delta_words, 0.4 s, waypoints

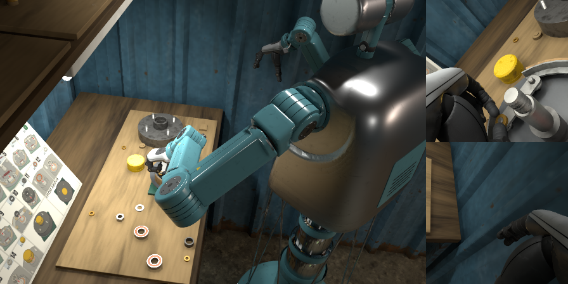R 253 709 1299, 0 100 0, -65 0 76, 96, tips 15 -12 123, 21 106 124, 4 106 125. L -103 898 920, -1 100 1, 93 1 -37, 3, tips 17 -33 106, 18 -59 107, 7 -43 68. Base. Camera 962, 5 63 77, 100 -7 0

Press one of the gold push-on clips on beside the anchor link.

R right 0 L left 1 near 1 tipnear 1 open 3t501502500i500498500m500499499 B500500500
